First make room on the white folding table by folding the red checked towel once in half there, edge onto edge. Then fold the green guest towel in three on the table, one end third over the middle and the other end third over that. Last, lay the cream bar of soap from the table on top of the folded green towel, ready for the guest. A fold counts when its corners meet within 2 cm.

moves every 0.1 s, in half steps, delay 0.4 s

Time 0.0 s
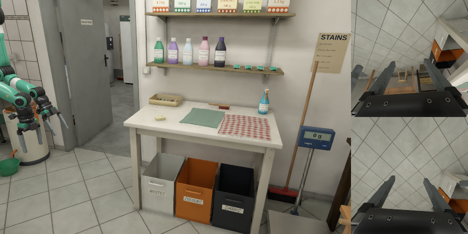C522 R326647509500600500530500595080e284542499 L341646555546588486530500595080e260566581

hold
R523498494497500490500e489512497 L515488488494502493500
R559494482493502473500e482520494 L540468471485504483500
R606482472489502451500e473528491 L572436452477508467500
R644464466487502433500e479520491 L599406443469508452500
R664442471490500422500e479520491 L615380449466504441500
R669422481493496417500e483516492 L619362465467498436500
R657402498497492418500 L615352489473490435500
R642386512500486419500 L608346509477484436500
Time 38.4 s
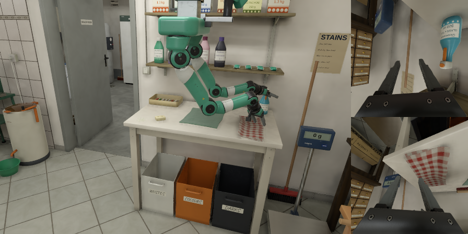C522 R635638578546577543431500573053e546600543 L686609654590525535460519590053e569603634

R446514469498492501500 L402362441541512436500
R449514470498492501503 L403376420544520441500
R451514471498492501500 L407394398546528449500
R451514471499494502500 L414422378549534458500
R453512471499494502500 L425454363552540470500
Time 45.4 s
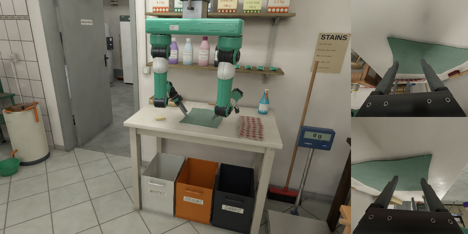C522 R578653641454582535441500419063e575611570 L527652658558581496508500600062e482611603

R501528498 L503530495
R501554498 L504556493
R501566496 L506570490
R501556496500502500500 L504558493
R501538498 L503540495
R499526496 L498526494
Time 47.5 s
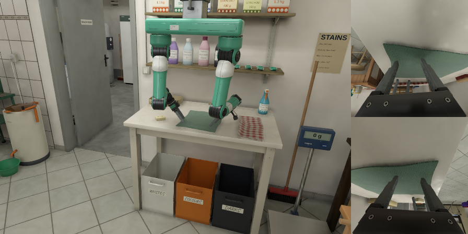C522 R573659627453581535441500420063e565609557 L523659643558581496507500600062e481608585

R552494612499494496500 L534492623501506502500
R556494618499494496500 L535494627501506502500
R558496619499494496500 L538494629501506502500
R558496619499494496500 L537496627500506500500
R558496617499494496500 L535496627502506499500
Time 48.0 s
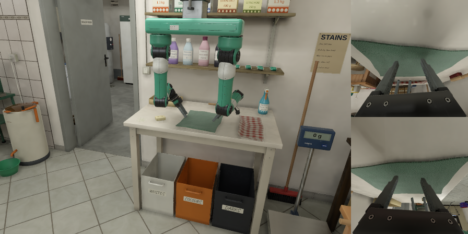C522 R581657645453582532443499418063e577611573 L529657663558581493512500599062e482611606

R555498616498494494500 L535498625502506499500
R554500610498494494500 L533500619502506501500
R537500579 L524500585501504502500
R521500540499498498500 L512500544
hold
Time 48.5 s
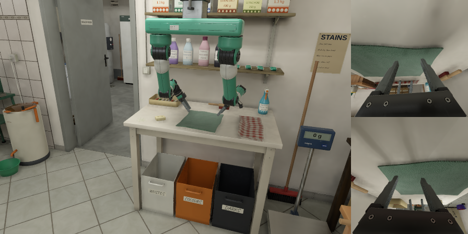C522 R594656673453584528448500415063e595600604 L537656693557581490517500599062e489601641

hold
hold
R501526504500504500500 L499528502501498502500
R502550508500508500500 L497552505501498504500
R502558508 L498558507
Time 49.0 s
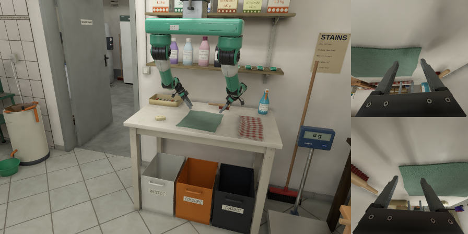C522 R599656683454585527450500413063e600591615 L540656704557582489519500598062e493592654

R501544504 L499544504
R501524502 L501524502
R500512500499502498487 L500512500500498500489
R497506495 L498506494
R493506489499500498490 L497506488500498500490
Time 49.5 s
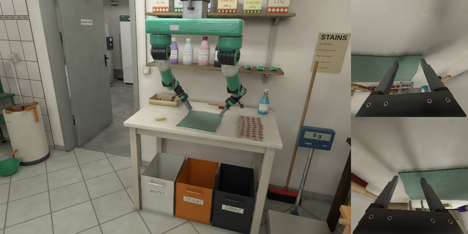C522 R599663685455585528447500415063e601589617 L540663704555583489518500598062e493590656

R492506484500500500490 L495506483501500502490
R489506480498500501490 L494506479501500502490
R488506478498500501490 L494506479501500502490
R489506480498500501490 L496506476500500500490
R489506480500500500490 L496506476500500500490
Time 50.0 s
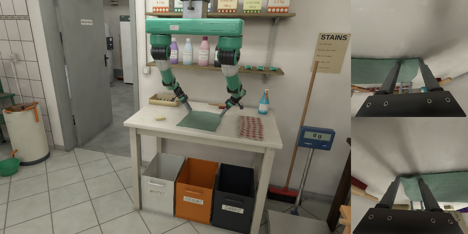C522 R599665684456585529446501416052e601589617 L540665704556582490517500598045e493589657

R486506479500500500490 L495506474498500501490
R489506480499500498490 L494506477499500502490
R489506480498498501490 L494506477499500502490
R490506484498498501490 L495506483498502501493
R492506486498500501490 L496506485498502501495
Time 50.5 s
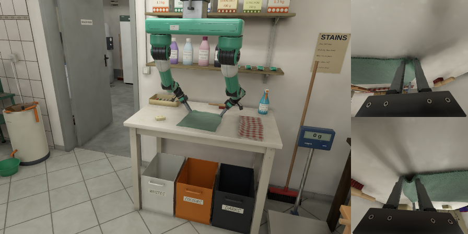C522 R597665681455585529446500416030e599593613 L540665701556582491517499598021e492594651

hold
R496506493498500501490
R497506495498500501490
R497506495498500501492
R497506495498500499494
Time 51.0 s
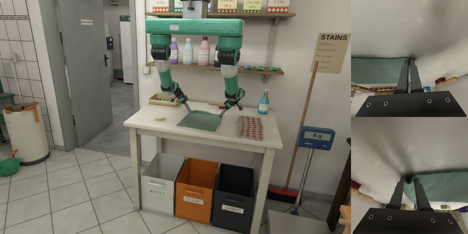C522 R596665679455585529446501416021e597596610 L539665698556582490518499598005e491597648

hold
hold
hold
R496496486514482496500 L496494485514520496500
R492484477527462493490 L492484477527542491500
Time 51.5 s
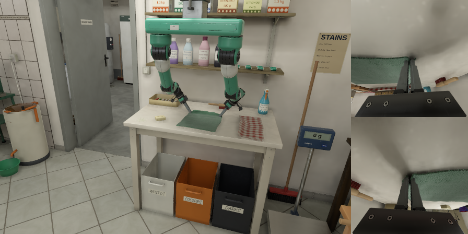C522 R596665679455585529446500416005e597596610 L539665698556582490518499598005e491597648

R490476470539448490500 L490474471538560488500
R491468473544444486500 L491470473542564485500
R490470476546444486500 L491470475543564484500
R489472474546444486500 L490472471543564484500
R489476474548446485500 L489474472543564484500
R491476475549446483500 L489476474543564483500
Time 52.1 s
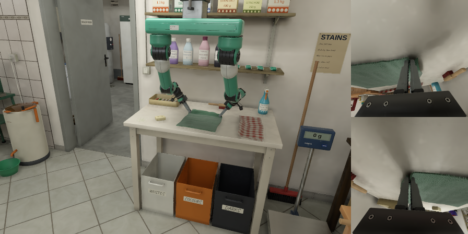C522 R595663676453583531461513409004e596599606 L538663695557581490536487592004e490599645

R491480473549446481500 L489480474545562482500
R491480473551446481500 L491482473544560480500
R491482473550446479500 L491484473546560480500
R489486474552446478500 L491484473546560480500
R489488474552446478500 L491488473549560481500
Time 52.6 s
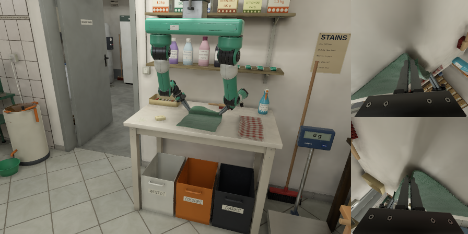C522 R592657671447576539502547412004e593604597 L536656690561578488569455557004e488603639

R491490473554446478500 L489490474551558481500
R491492473556448475500 L489494474550556479500
R491496473556450475500 L489496474550554479500
R491500473555450473500 L489500474550554479500
R491502473556450475500 L489502474552554478500
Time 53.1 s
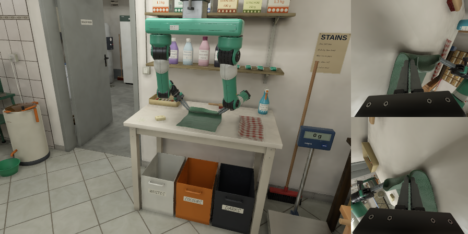C522 R590653665441568544545573448004e591607589 L534653683566573485574433498004e485605633

R491504475557450473500 L491504475552552478500
R491506473557452473500 L490504476554550478500
R491506475557454473500 L491506475554548478500
R491510473557454473500 L489508474554548478500
R489512474559454472500 L489512474554546478500
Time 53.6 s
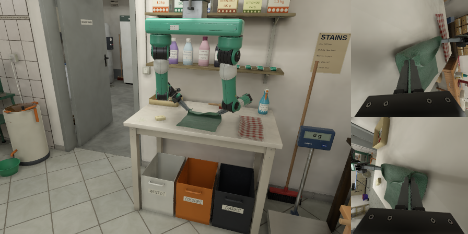C522 R588652659437561548567574495004e589608585 L532652678571569484554432450004e484607629

R491516473559454472500 L489516474554546478500
R491516475561454474500 L491518475556544477500
R491516475561456474500 L491518475556542477500
R491518475561456474500 L491518475557540475500
R490518476561458474500 L489518474558540477500
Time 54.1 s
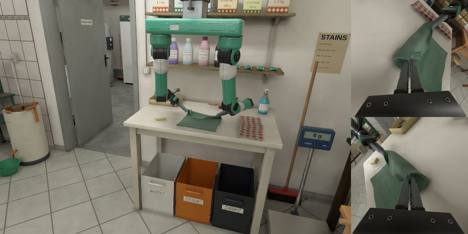C522 R586654654431553549572550547004e588609582 L530654673577562484519454413004e482608624

R491520475561458474500 L491520473558538477495
R492520477559462474500 L492520477556534477500
R494516483542472481500 L494516485539524484500
R496508491
L499502498
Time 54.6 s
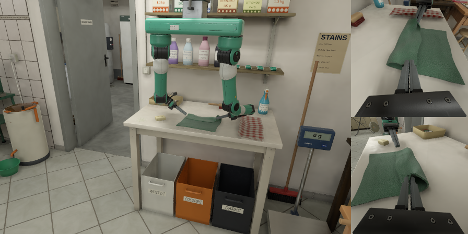C522 R584658648424544547554502584004e590608582 L527658667583554484482498402002e481609619

hold
hold
R504500507 L502500508500500500500
R505500513500500500516 L505500513500500500520
R502500508499500496500 L502500508501500504500
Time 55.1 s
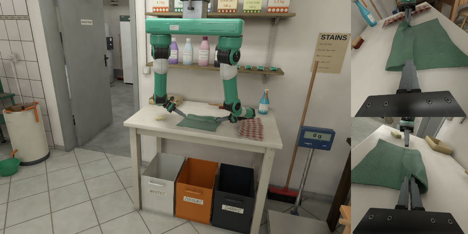C522 R583660646421541546540477589004e591608583 L527660664585550484470521407000e480609619

R496500493496500493533 L498500492502500508538
R492500479493500489500 L492500479503500512500
R491500473493500489521 L491500473503500512527
R492500477496500491500 L492500477501500512500
R495498481496500491507 L491498482501500510507
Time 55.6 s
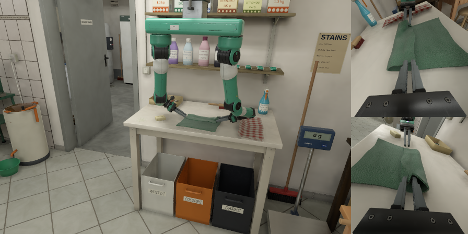C522 R583660647421542545539477589021e592608584 L527660666585551484470521407016e480609620

R509486479496500491500 L481486491501500512500
R525474479493500487506 L469472500503500512506
R537464476493500487500 L460460506504500515500
R538464478493500487500 L459460509504500514500
R527474485494500491500 L470470506501500510500
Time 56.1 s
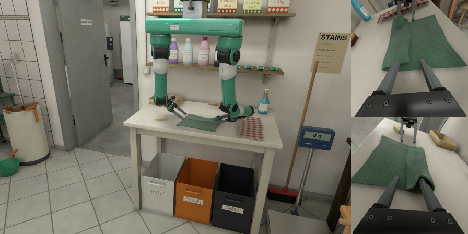C522 R582659641425551543538478590057e586610578 L525660661579559485468520407057e481610613

hold
hold
hold
hold
hold
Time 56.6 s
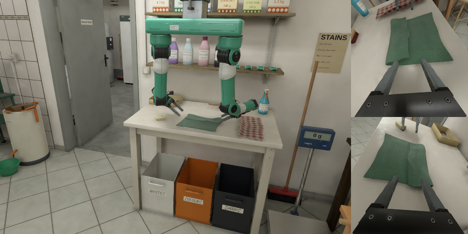C522 R588653637430558541536480591063e585610577 L518653662574566486466519408063e481610612

hold
R500496500 L500496500
R500482500e500482500 L500482500e500482500
R500464500e500464500 L500464500e500464500
R500448500e500448500 L500448500e500448500
R500442500e500446500 L500442500e500446500
R500442500e500448500 L500442500e500448500
R500452500e500448500 L500452500e500450500
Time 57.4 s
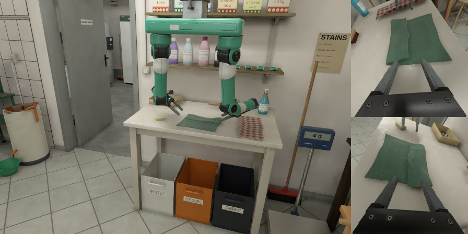C522 R589652637430558541536480591063e585609577 L518651662574566486466518408063e481610612

R500472500e500462500 L500472500e500462500
hold
R500498500
hold
hold
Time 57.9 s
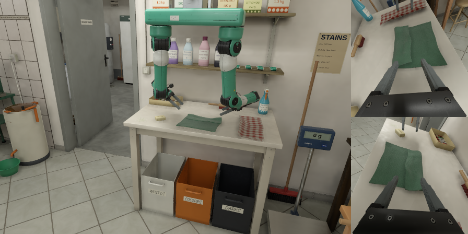C522 R589640638430558541536480591063e585596577 L518639662574566486466518408063e481597612

hold
R472522489489498499495 L533520502493500506475
R446546477476498496490 L566542506484500510460
R428566469469498494500 L588560506479502514460
R430568469469500494497 L584562507478500512464
R442566476476500494500 L569560505484500510500
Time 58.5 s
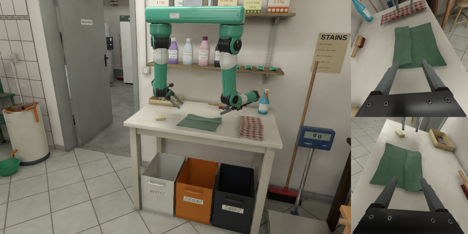C522 R588640637430559540536481591061e585596577 L518639662574566486466517408060e481596613

R458560480482500494500 L550558503487498507500
R477556490 L529556501
R490554494 L513554501
R498548499 L502548501501500502500
R500542500 L501542502
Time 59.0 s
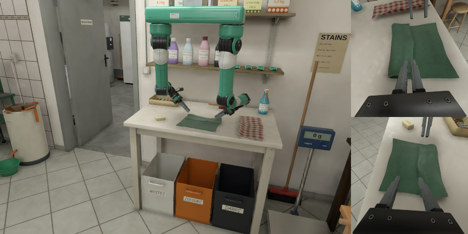C522 R575653632432568527535497594050e578596573 L534651663568569476465502407008e484595620

R500530500 L501530502
R500520500 L498522501
R500510500 L490512501
R500510500 L482506503
L474502503
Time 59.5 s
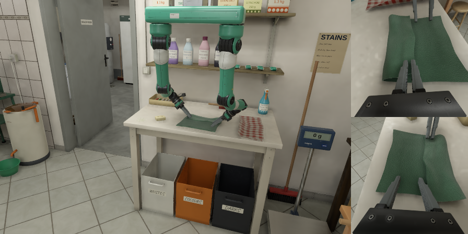C522 R573663631433569525535499594050e579596574 L537662663567570475465500406008e485594625

L472502503
L470502504
R500506500 L472500503
R500490500499502496500 L478484504
R500474500 L488468501501500502505
